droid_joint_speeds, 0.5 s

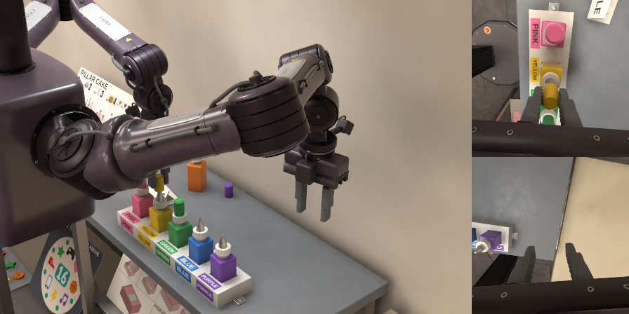R joints 133 56 -130 105 -81 21 119, 465 -321 247, 0 0 -100, 23 -97 0, 42. L joints 113 29 -115 121 -68 10 87, 383 90 162, 0 0 -100, 100 -4 0, 22. Torso joints 806. Base. Camera -328 -1072 920, 56 69 -46, 78 -63 0

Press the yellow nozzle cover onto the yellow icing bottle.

[0.00, 0.00, 0.00, 0.00, 0.00, 0.00, 0.00, 0.62, -0.11, -0.03, -0.06, -0.04, 0.06, -0.12, -0.02, 0.86, 0.000, 0.000, 0.000, 0.000]
